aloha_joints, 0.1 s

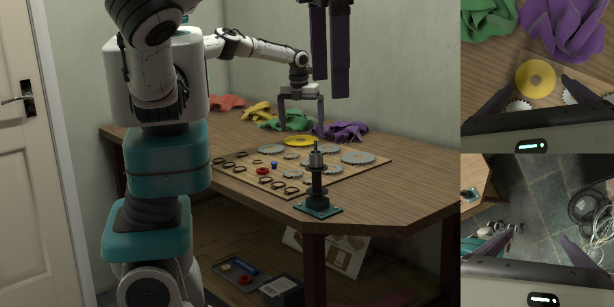R joints 0 123 28 93 -53 112 -162, 333 -425 460, 0 0 -100, 0 -100 0, 128. L joints 88 61 -117 40 110 -68 37, 475 657 58, 3 6 -100, 88 -48 0, 128. Torso joints 395. Base. Camera 136 -1299 650, 4 95 -32, 99 -6 -8
[1.533, 1.069, -2.037, 0.693, 1.916, -1.194, 0.649, 1.00, 0.005, 2.148, 0.483, 1.615, -0.922, 1.948, -2.824, 1.00, 0.395, 0.000, 0.000, 0.000]

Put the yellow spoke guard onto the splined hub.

[1.523, 1.068, -2.035, 0.695, 1.916, -1.182, 0.652, 1.00, 0.005, 2.149, 0.483, 1.615, -0.922, 1.948, -2.824, 1.00, 0.395, 0.000, 0.000, 0.000]
